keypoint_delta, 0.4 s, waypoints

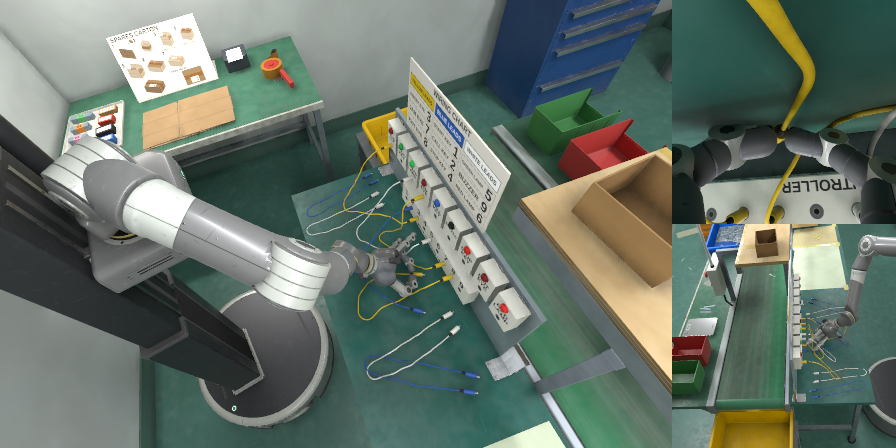R 118 1021 462, 74 66 10, -3 -12 99, 6, tips 0 -18 158, 30 123 158, 0 11 161, -30 121 160. Base. Camera 1781, -11 83 54, 99 13 0

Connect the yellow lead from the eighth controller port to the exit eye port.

R496491502499500503500502492t500515491i500492507m500476483r500494505 B500500500
